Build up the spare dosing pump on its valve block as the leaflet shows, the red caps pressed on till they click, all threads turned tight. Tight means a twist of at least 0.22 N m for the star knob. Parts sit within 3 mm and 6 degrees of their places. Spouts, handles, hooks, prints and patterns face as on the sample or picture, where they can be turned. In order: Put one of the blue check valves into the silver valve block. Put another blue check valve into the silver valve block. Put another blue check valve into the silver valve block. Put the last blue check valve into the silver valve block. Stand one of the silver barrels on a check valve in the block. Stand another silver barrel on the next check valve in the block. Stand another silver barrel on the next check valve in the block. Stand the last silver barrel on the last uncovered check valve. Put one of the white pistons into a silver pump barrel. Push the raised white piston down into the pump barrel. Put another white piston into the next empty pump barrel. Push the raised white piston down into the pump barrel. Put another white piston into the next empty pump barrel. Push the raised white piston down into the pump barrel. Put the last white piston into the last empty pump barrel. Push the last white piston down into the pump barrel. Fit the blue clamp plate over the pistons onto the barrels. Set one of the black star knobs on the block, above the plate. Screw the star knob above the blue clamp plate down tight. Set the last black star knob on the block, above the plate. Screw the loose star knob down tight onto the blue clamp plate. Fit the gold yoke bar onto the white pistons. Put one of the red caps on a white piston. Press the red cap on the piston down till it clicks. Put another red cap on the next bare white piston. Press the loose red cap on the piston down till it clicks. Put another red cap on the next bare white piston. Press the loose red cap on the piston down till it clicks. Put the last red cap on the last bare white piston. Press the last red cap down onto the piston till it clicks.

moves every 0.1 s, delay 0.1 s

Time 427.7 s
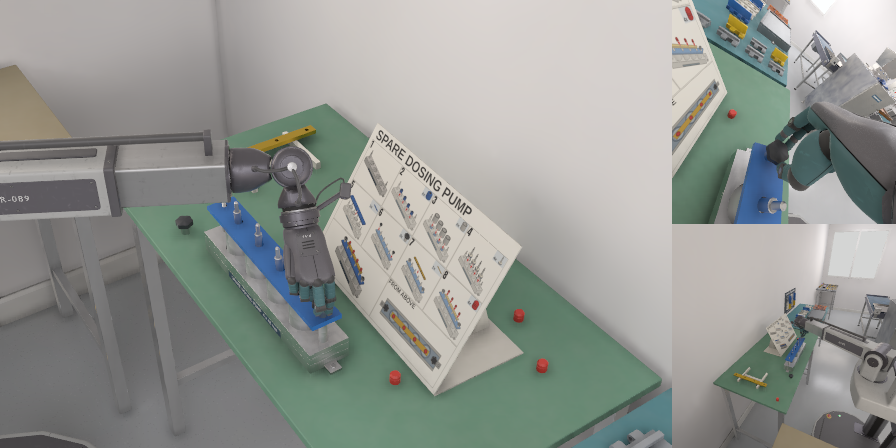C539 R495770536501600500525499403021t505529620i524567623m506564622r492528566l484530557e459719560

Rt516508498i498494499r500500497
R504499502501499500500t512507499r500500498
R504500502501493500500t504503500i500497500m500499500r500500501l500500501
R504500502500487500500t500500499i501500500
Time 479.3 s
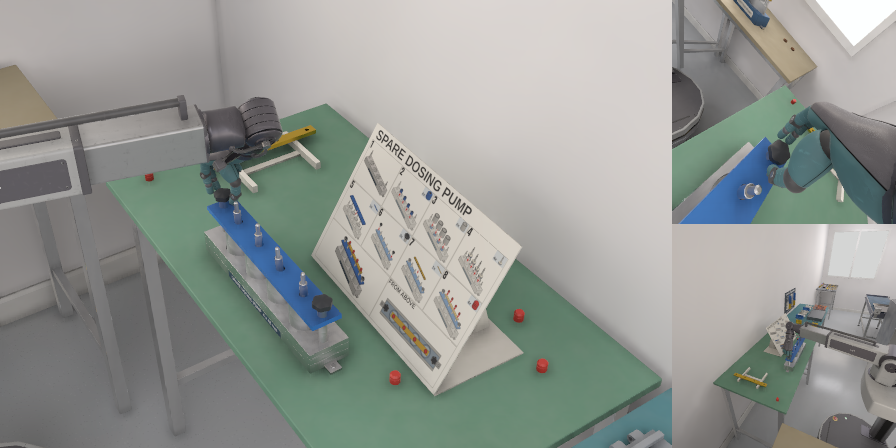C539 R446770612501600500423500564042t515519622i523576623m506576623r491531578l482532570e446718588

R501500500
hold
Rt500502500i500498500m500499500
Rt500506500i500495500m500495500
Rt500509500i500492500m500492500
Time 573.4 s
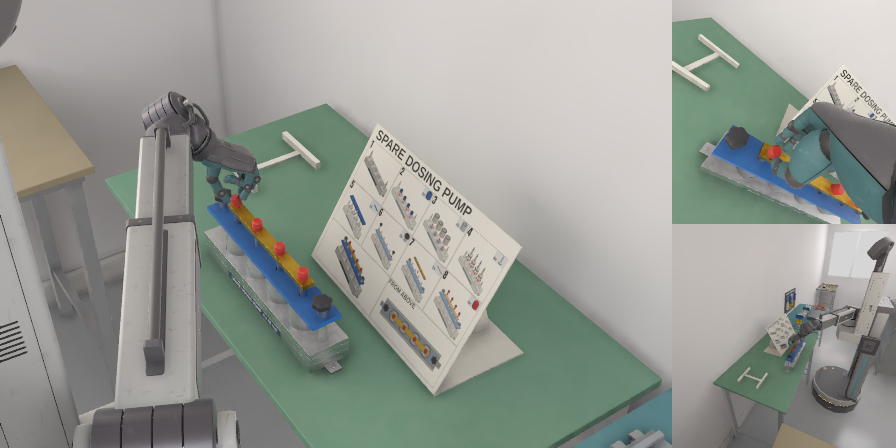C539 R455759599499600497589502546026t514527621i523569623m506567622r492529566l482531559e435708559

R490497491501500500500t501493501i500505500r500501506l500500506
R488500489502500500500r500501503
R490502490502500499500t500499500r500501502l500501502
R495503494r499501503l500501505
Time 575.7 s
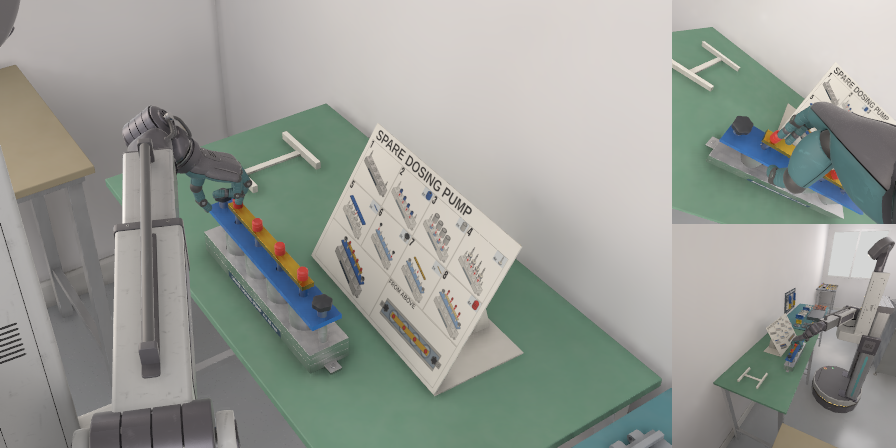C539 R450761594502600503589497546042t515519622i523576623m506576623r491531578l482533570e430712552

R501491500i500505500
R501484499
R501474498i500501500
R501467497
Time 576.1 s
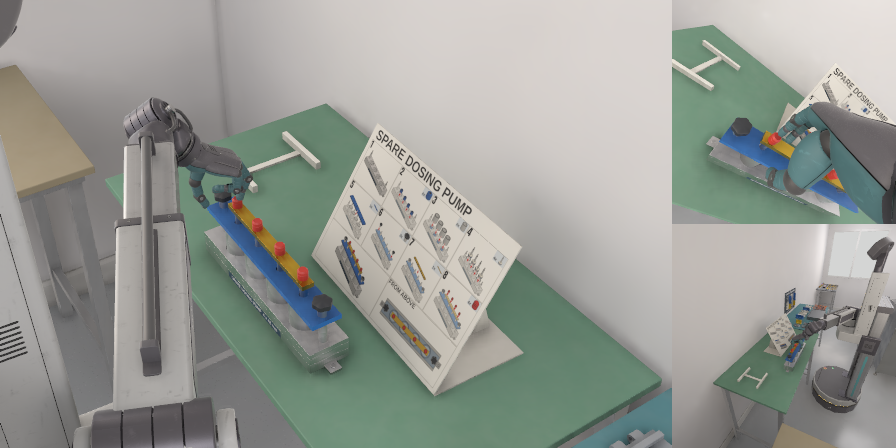C539 R450756594500600500589500546050t515515622i524581623m506580623r491531578l482533570e431705552

R502463488i500499500
R502463476
R502472467
R502482463
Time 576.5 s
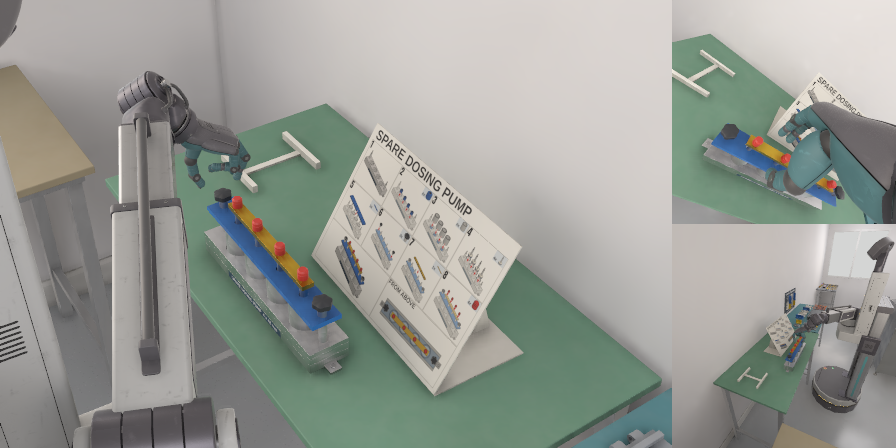C539 R450741587500600500589500546050t515515622i524580623m506580623r491531578l482533570e431693544

R503489466
R503491473
R502494481
R501496487
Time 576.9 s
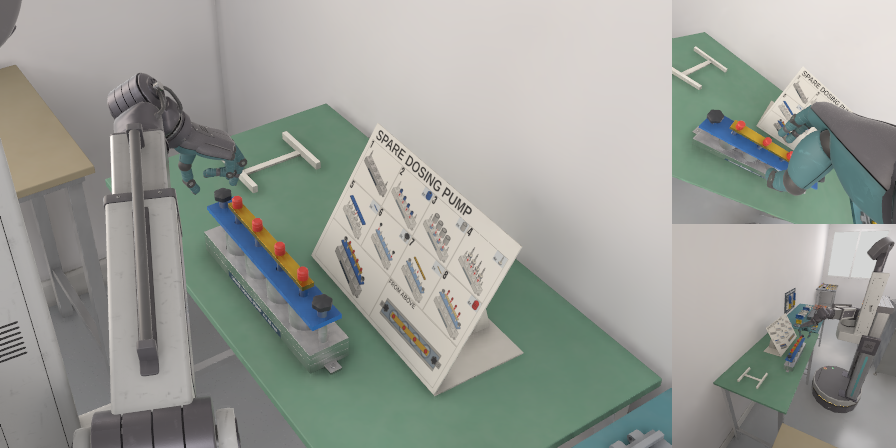C539 R450736574500600500589500546050t515515622i524580623m506580623r491531578l482533570e432690532

hold
R502499498
hold
hold
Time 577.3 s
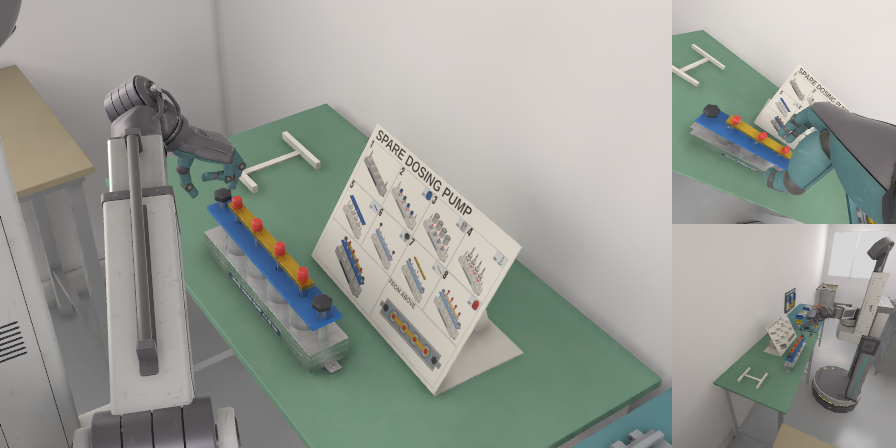C539 R450735571500600500589500546050t515515622i524580623m506580623r491531578l482533570e432690531

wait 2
B496500500
B484499500
B468497500
B455496500
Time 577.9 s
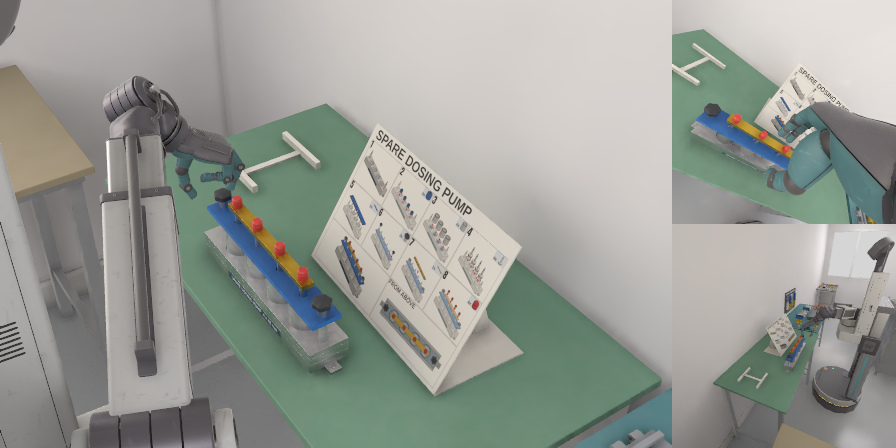C539 R448735570500600500589500546050t515515622i524580623m506580623r491531578l482533570e429690529

B449495500
B449496500
B456496500
B469497500
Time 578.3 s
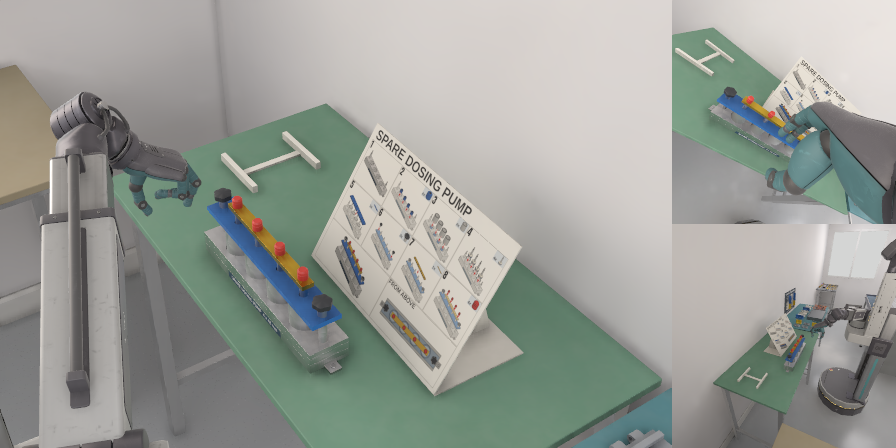C539 R428735556500600500589500546050t515515622i524580623m506580623r491531578l482533570e409690515

B485499500
hold
hold
hold
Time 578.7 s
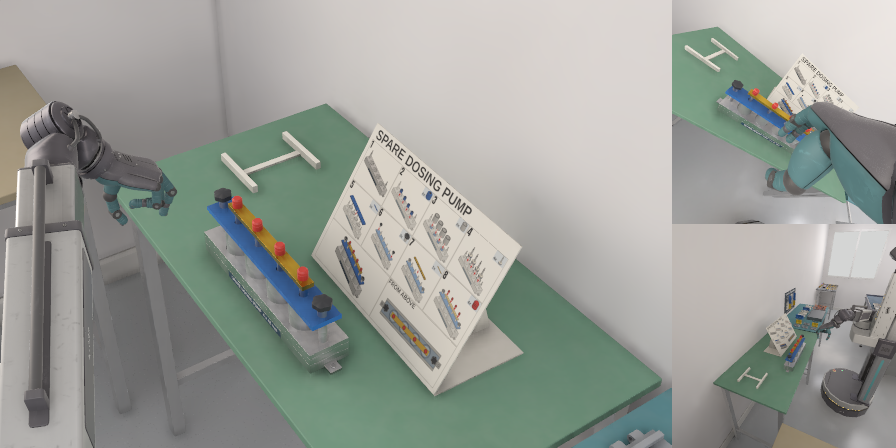C539 R424735553500600500589500546050t515515622i524580623m506580623r491531578l482533570e406690513

hold
hold
hold
hold
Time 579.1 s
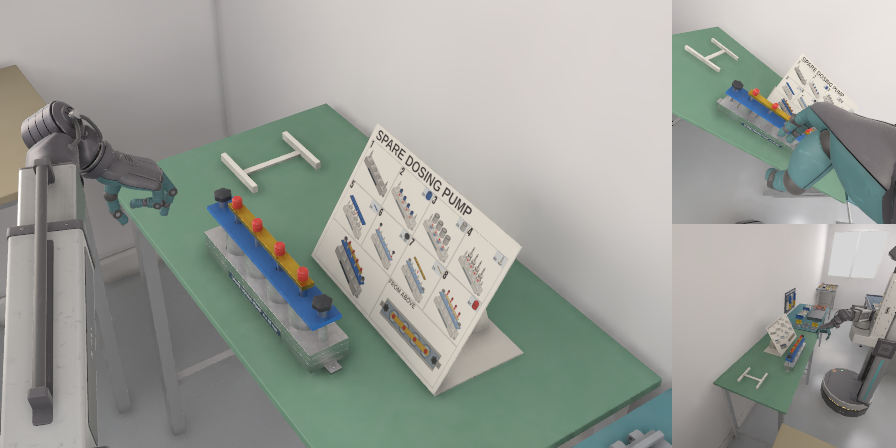C539 R424735553500600500589500546050t515515622i524580623m506580623r491531578l482533570e406690512

R507501498500499500500
R513503497500498500500
R522506495500496500500
R529509493500495500500
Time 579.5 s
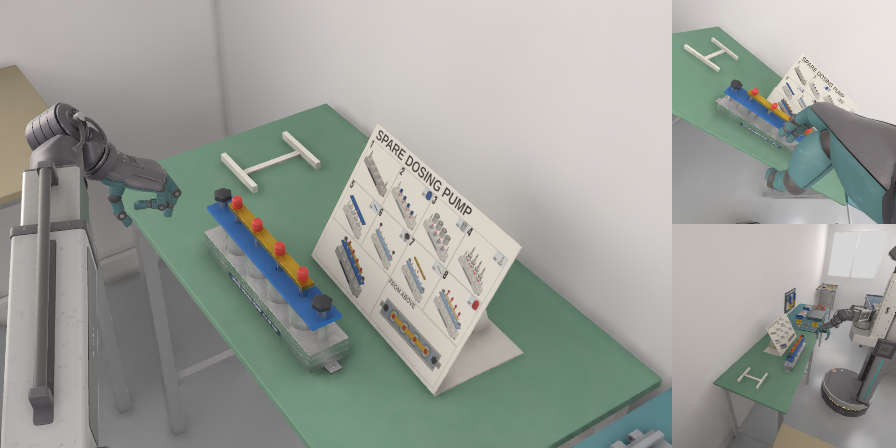C539 R426736553500600500588500548050t515515622i524580623m506580623r491531578l482533570e408691512

R537512491500493500500
R544514491500492500500
R547515490500491500500
R548515489501491500500
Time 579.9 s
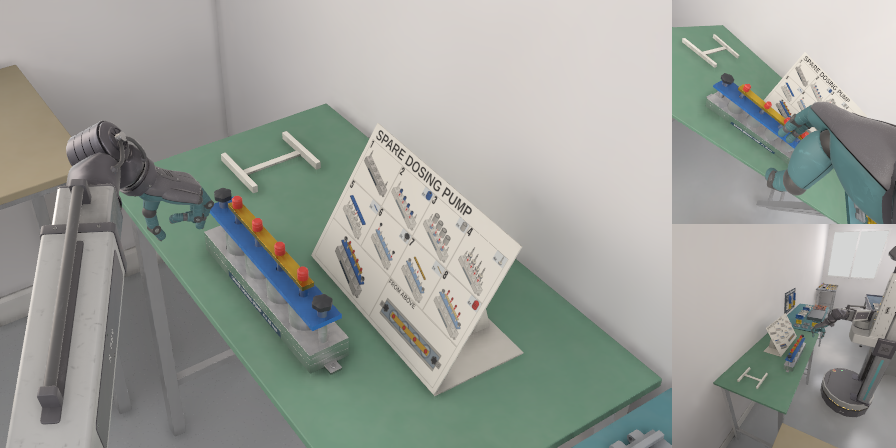C539 R444742549500600499582500558050t515515622i524580623m506580623r491531578l482533570e426697504

R549514489501491500500
R549515489500491500500
R549515489500491499500
R549515489500491499500
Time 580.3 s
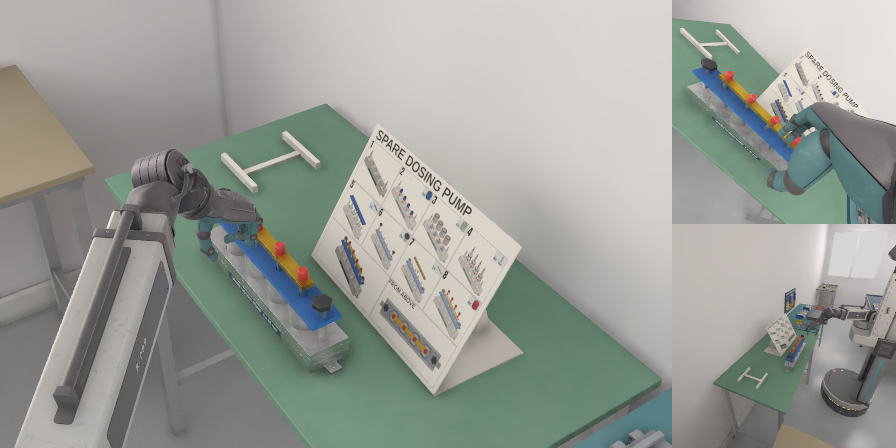C539 R462748545499600500574501567050t515515622i524580623m506580623r491531578l482533570e441701499

R548515489500491500500
R547515489501491500500
R543514490501492499500
R538512491500493499500
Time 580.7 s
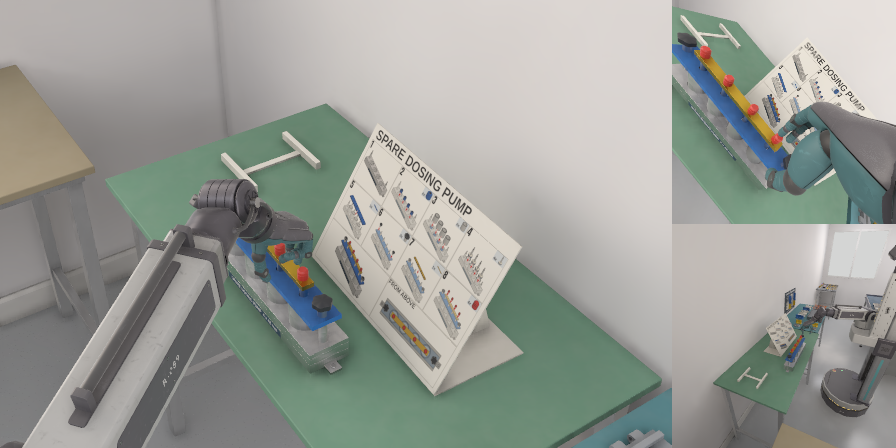C539 R484755540499600500562500578050t515515622i524580623m506580623r491531578l482533570e463708492

R530511493500495500500
R523511495500496500500
R515509497
R508508498
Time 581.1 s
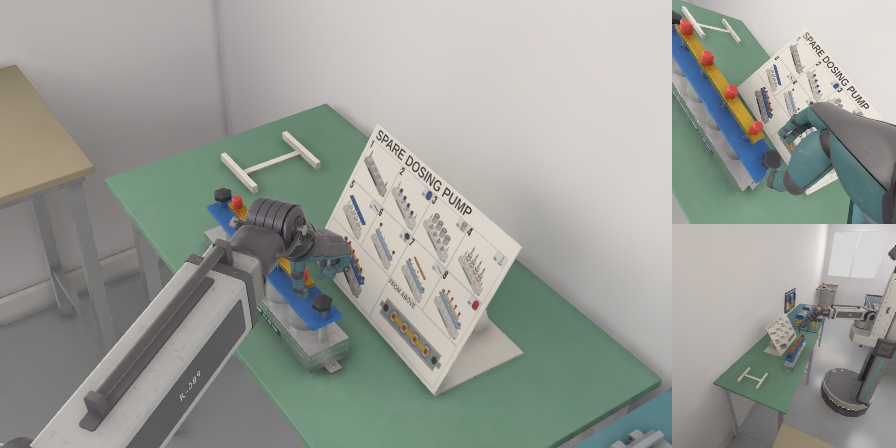C539 R496760537500600500556500583050t515515622i524580623m506580623r491531578l482533570e473711490

hold
R502501499
hold
hold
R501505500t500501500i500498500m500497500
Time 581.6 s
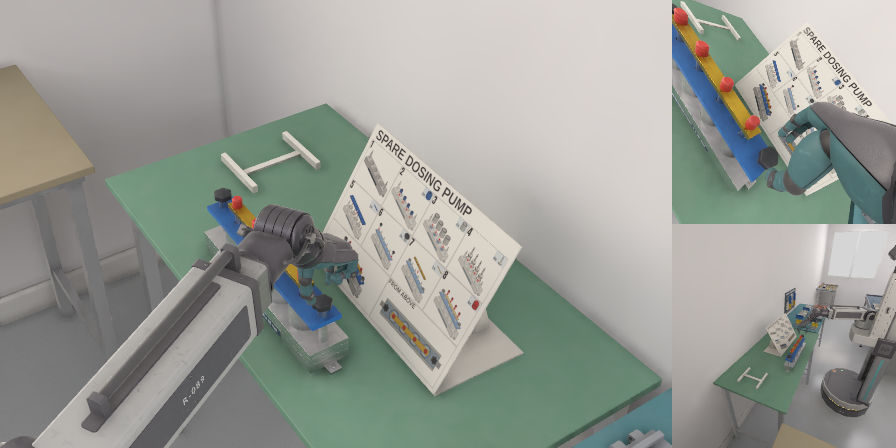C539 R497762537500600500556500583050t515515622i524580623m506580623r491531578l482533570e473712490

R501510500t500505500i500495500m500494500
R501513500t500508500i500492500m500491500
R501515499t500511500i500490500m500489500
R501513499i500490500m500494500
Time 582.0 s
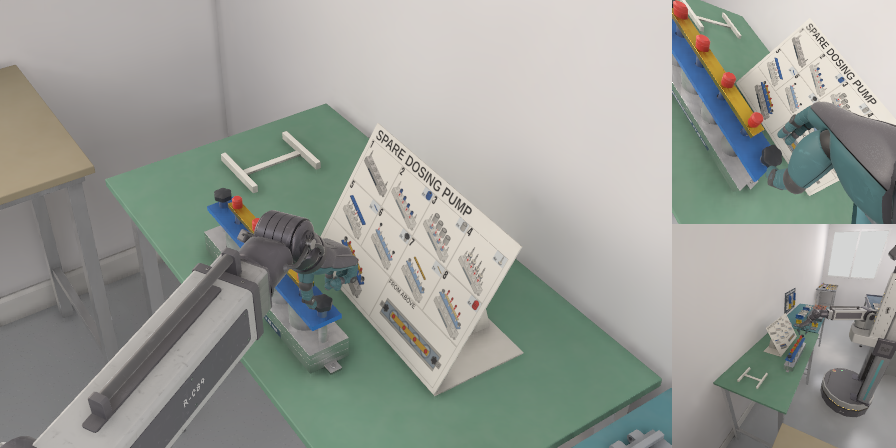C539 R497766537500600500556500583038t515520622i524574623m506573623r491531578l482533570e473717490

R501509500t500507500i500494500m500494500
R502505500t501504498m500496498
Rt503519494i498491498m500489496r501499497l501499498
Rt504532487i498484496m500484493r501499496l501499496
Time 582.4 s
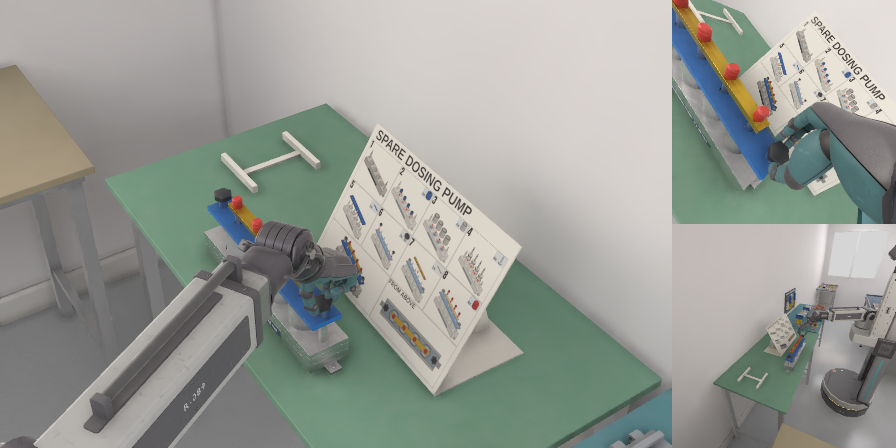C539 R497770537500600500556500583028t515524622i524568623m506566623r491531578l482532570e473719490

Rt505535484i497482494m499482492l502499496
Rt505537483i497481494m499481492r500499496l502500496
Rt505536484r500499496l501500496
Rr500499496l501499496
Rr500499496l501499496
